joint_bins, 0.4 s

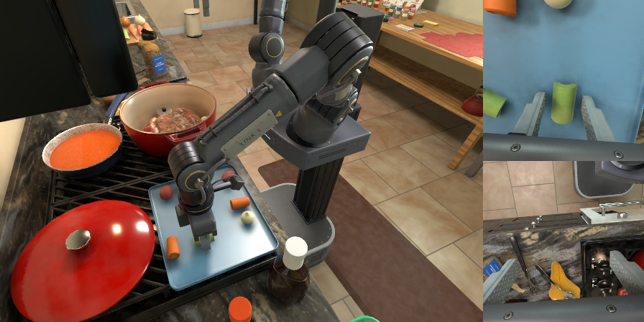R joints -3 -19 -6 98 -22 99 -6, 266 -345 302, 0 0 -100, 0 100 0, 110. L joints 26 37 12 81 -31 60 -5, 520 388 17, 0 0 -100, 7 100 0, 43. Torso joints 589. Base. Camera 575 742 575, -29 -67 -68, -92 40 0

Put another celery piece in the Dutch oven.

128 128 128 128 128 128 128 255 128 128 128 128 128 128 128 58 128 128 128 128
